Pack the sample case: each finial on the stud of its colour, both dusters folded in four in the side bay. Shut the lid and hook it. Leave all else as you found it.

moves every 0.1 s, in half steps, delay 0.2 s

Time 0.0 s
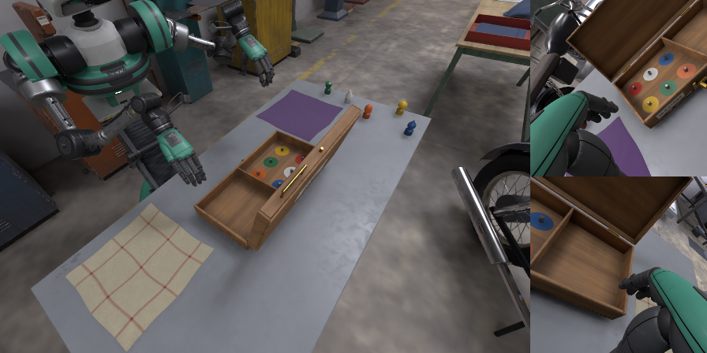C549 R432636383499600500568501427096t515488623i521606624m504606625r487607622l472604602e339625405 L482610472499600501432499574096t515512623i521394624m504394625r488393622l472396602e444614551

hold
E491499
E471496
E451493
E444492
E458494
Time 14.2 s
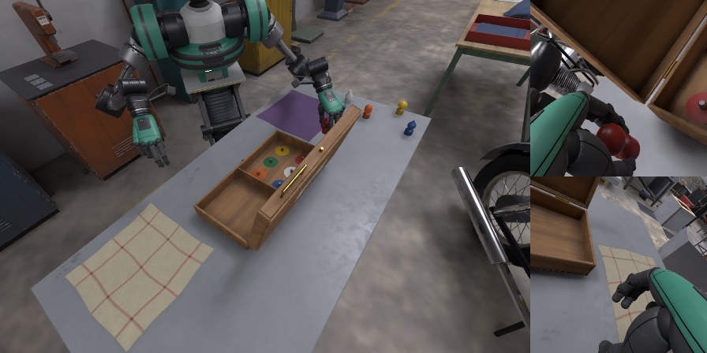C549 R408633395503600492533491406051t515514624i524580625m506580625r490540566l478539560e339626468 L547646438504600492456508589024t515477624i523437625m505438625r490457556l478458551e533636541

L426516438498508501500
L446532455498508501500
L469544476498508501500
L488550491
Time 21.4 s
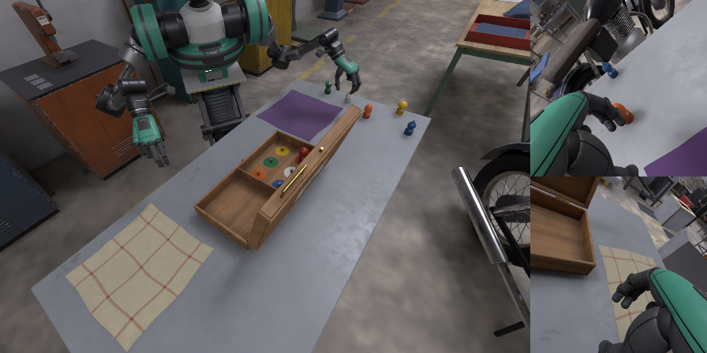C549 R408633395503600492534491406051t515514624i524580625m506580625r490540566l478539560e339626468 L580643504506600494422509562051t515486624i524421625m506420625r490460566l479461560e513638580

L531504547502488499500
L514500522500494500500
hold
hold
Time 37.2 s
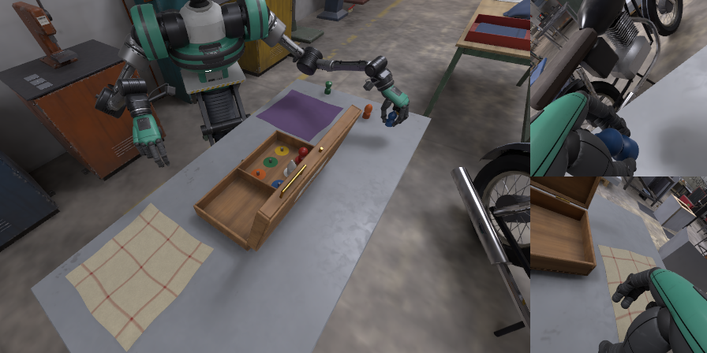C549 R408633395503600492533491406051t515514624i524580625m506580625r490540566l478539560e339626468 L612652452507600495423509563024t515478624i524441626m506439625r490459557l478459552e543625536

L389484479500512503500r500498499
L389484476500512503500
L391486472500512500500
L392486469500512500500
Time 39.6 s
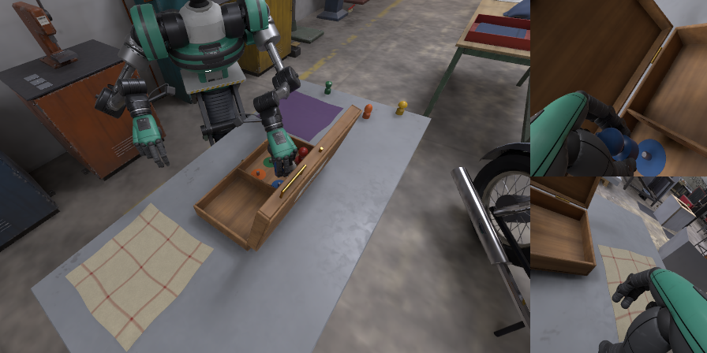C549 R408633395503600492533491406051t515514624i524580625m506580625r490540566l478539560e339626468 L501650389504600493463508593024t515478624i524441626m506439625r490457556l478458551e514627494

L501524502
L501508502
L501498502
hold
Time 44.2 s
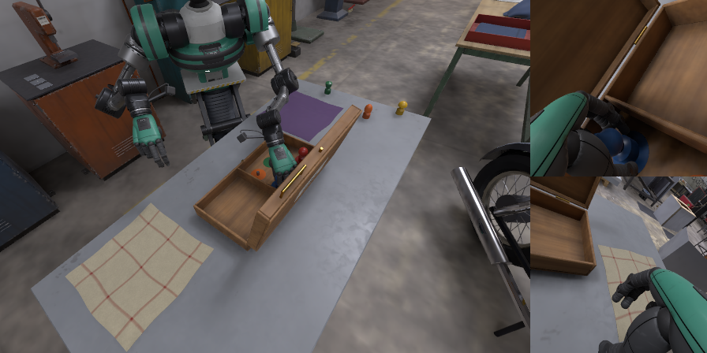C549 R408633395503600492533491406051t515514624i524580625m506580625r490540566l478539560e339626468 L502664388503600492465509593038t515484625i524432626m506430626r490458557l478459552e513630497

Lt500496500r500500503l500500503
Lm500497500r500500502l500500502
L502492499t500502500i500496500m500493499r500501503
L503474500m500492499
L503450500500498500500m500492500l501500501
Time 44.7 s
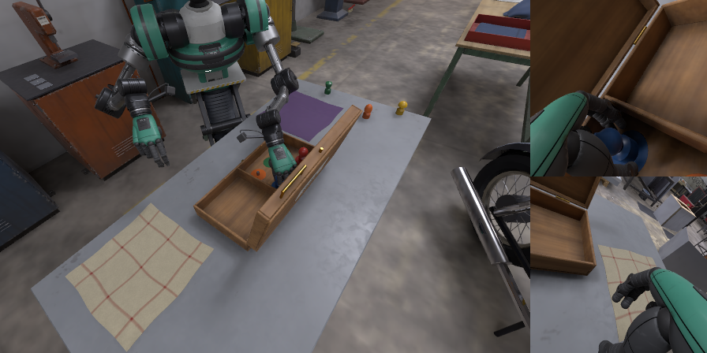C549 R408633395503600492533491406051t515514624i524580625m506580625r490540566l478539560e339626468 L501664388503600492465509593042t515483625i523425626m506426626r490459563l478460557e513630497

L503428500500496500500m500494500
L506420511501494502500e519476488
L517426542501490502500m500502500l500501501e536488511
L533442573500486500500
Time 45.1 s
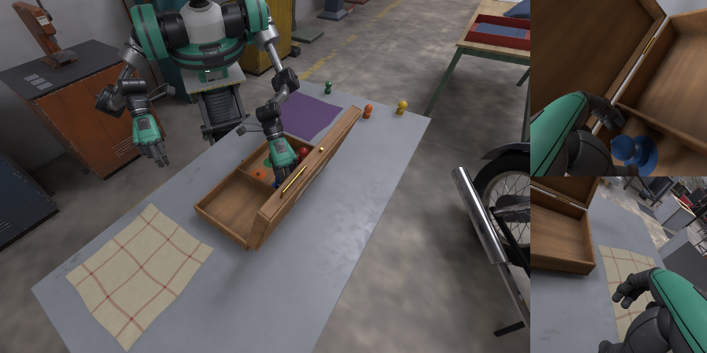C549 R408633395503600492534491406051t515514624i524580625m506580625r490540566l478539560e339626468 L502655388504600491464509593051t515485625i523421626m506417625r490460566l479460559e513628495

L544464595500484500500i500499500m500503501
L553478600501484502500
L557488599503484500500m500501500
L562492596503484500500
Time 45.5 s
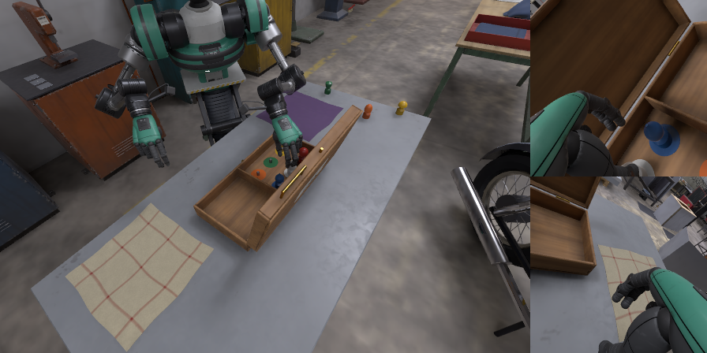C549 R408633395503600492534491406051t515514624i524580625m506580625r490540566l478539560e339626468 L508642401504600491456510589051t515486625i523421626m506419625r490460566l478461560e522629502

L567494595502486499500
L571496594502486499500
L574500592503484500500e543494587
L578500587501484502500
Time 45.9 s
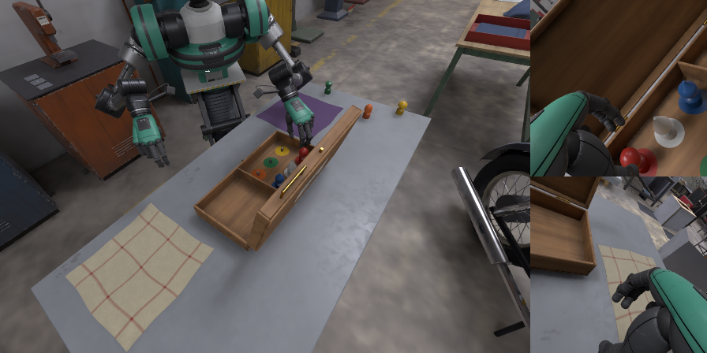C549 R408633395503600492534491406051t515514624i524580625m506580625r490540566l478539560e339626468 L520640421505600492446510584051t515486625i523420626m506420625r490460566l478461560e531632518

L581500584501484502500
L584502582502484499500
L585502579502484499500
L587502575502486499500
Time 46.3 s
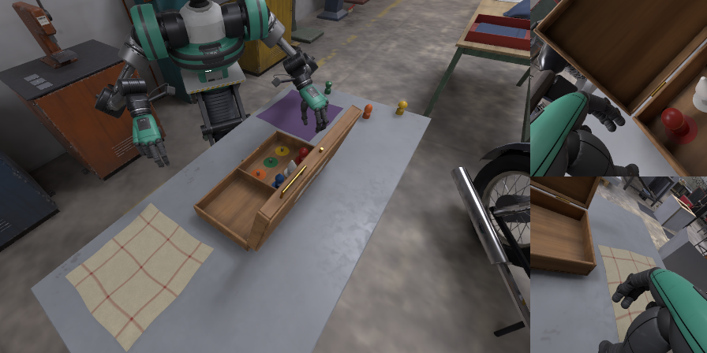C549 R408633395503600492534491406051t515514624i524580625m506580625r490540566l478539560e339626468 L536640439505600492437509577051t515486625i523420626m506420625r490460566l478461560e539630537

L589502571501486502500
L593502567500484500500
L597502565502484499500
L597502562502484499500
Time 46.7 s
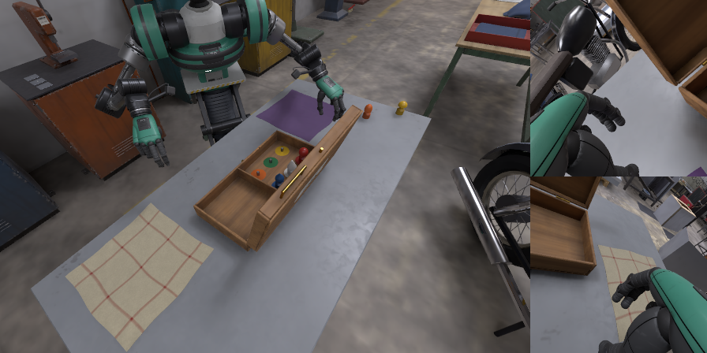C549 R408633395503600492534491406051t515514624i524580625m506580625r490540566l478539560e339626468 L554641455506600493429509570051t515486625i523420626m506420625r490460566l478461560e542626555

L599504558502484499500
L601504554502484499500
L601504551500484500500
L605502549500484500500
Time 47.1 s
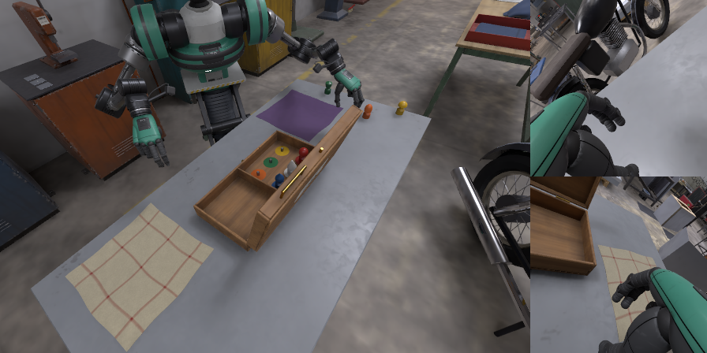C549 R408633395503600492534491406051t515514624i524580625m506580625r490540566l478539560e339626468 L574641468506600494422508562051t515486625i523420626m506420625r490460566l478461560e539625565

L605504546500484497500
L607502542500484497500e514484499
L607504539500484497500e520478493
L609502535502484499500
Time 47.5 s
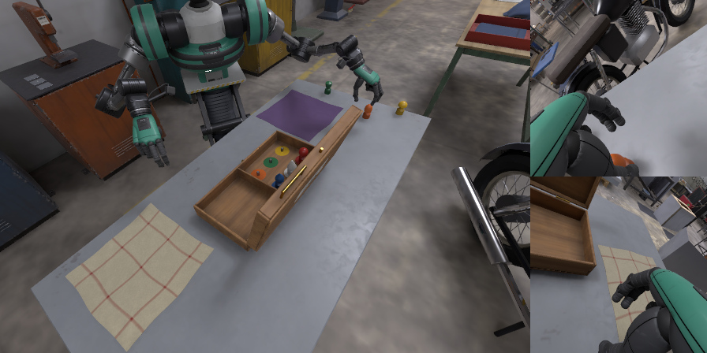C549 R408633395503600492533491406051t515514624i524580625m506580625r490540566l478539560e339626468 L596642478507600495415508552051t515486625i523420626m506420625r490460566l478461560e539625567

L610502533500484500500
L610504530499484498500
L608504527500484497500
L601502521500484497500
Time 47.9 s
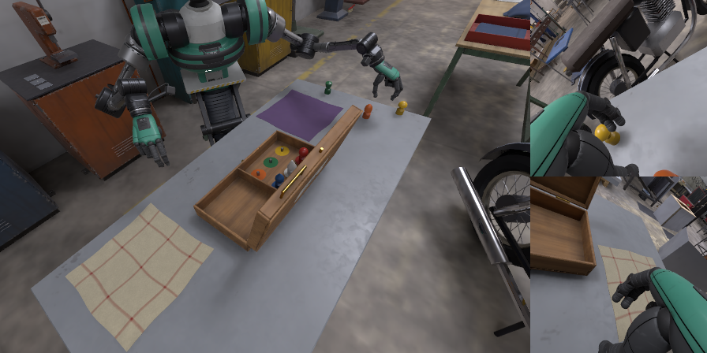C549 R408632395503600492533491406051t515514624i524580625m506580625r490540566l478539560e339626468 L619643486507600496410508543051t515486625i523420626m506420625r490460566l478461560e544619564

L589500518500484497500
L567500512500488497500
L535500506
L510500500
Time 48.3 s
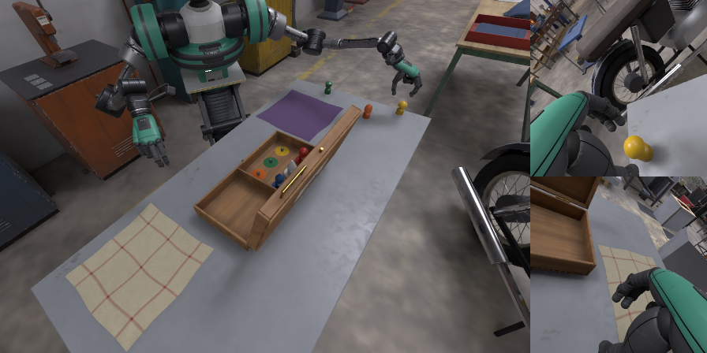C549 R408633395503600492533491406051t515514624i524580625m506580625r490540566l478539560e339626468 L639644491507600497406508532051t515486625i523420626m506420625r490460566l478461560e550612556

L500498500500498500500
L499498498500498500500
hold
L500512497
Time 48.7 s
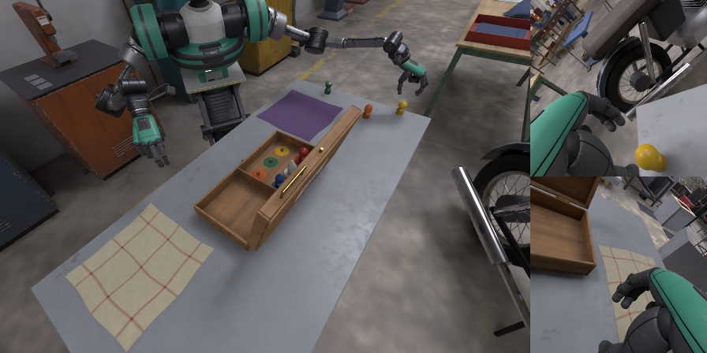C549 R408633395503600492534491406051t515514624i524580625m506580625r490540566l478539560e339626468 L644644492508600497405508530051t515486625i523420626m506420625r490460566l478461560e551610553

L499544496
L498572494
L499584496
L500576500
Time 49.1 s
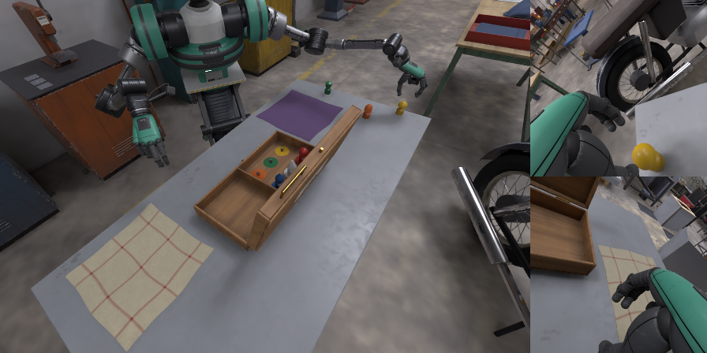C549 R408632395503600492533491406051t515514624i524580625m506580625r490540566l478539560e339626468 L644647491508600498405509529051t515486625i523420626m506420625r490460566l478461560e551612553

L500558500
L498540501t500496500i500505500m500505500
L500518500t500495500
L500508500i500505500m500505500
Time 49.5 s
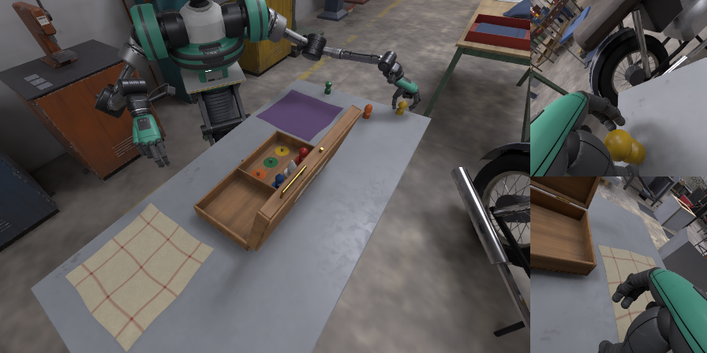C549 R408633395503600492534491406051t515514624i524580625m506580625r490540566l478539560e339626468 L644663491508600498405508529051t515486625i523420626m506420625r490460566l478461560e549617550

Lt500496500i500506500m500505500
Lt499496500i500506500m500505500
Lt499496500i500507500m500505500
Lt500501500i500507500m500505500
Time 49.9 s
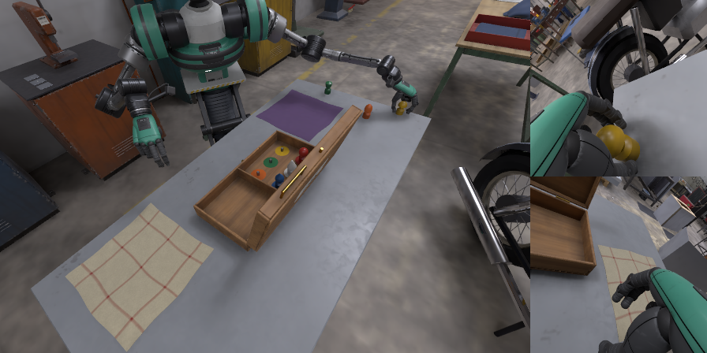C549 R408633395503600492533491406051t515514624i524580625m506580625r490540566l478539560e339626468 L644666491508600498405508529039t516481625i523427626m506426625r490460566l478461560e548617550

Li500507500m500505500
Lt500502500i500507500m500505500
Li500507500m500505500
Li500502499m500505500
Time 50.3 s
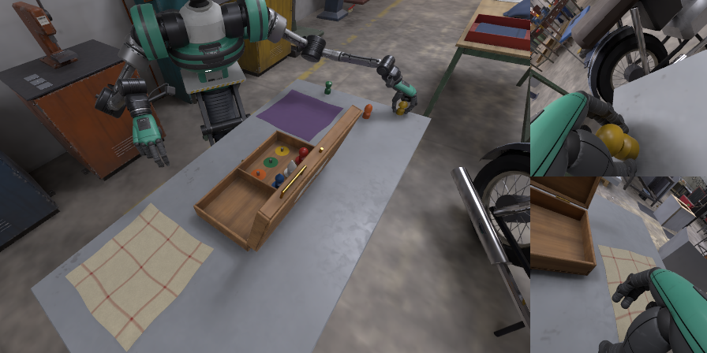C549 R408633395503600492533491406051t515514624i524580625m506580625r490540566l478539560e339626468 L644666491508600498405508529031t515480625i523435626m506433625r490460566l478461560e548617550

Lm500505500
Lm500505500
Lt500493499i500503499m500501499
Lt501486498i499506499m500503498r500500498l501499498
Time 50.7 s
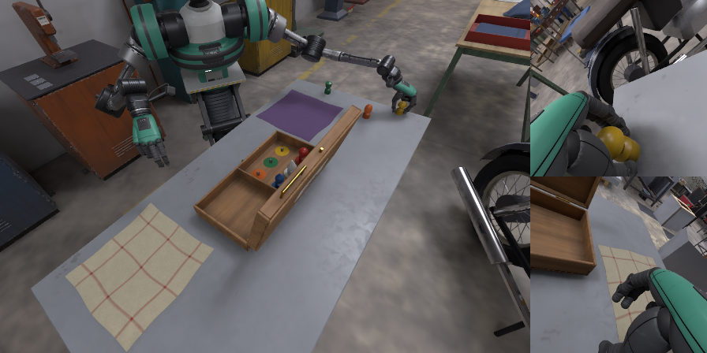C549 R408633395503600492533491406051t515514624i524580625m506580625r490540566l478539560e339626468 L644666491508600498405508529028t515482625i524439625m506438626r490460566l478461560e548617550

Lt501480496i499509498m499506497r500500497
Lm499507497r500500497l501500497
L497490500500502500500t501487497i499507498m500506497r500500497l500500498
L493470498500506500500r500500497l500500498
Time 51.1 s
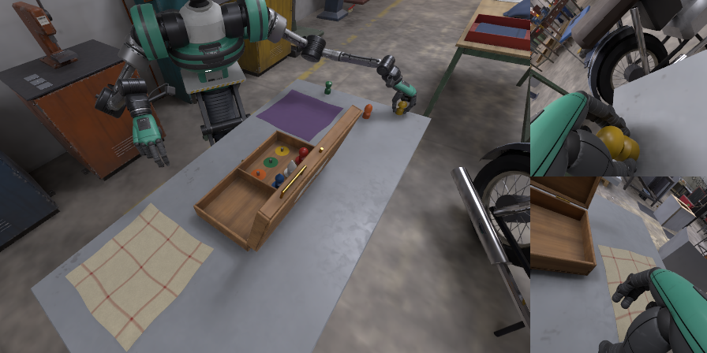C549 R408633395503600492533491406051t515514624i524580625m506580625r490540566l478539560e339626468 L644666491508600498405508529024t515479625i524440625m506439625r490460564l479460558e548617550

L481452492499510498500t501486497m500507497r500500497l500500498e504486529
L456446481499514498500t502484497i498508497r500500497l501499498
L428452471500516500500t502482496m499508497l501499498
L410460463501518502500t502481496i498509497r500499497l500499498
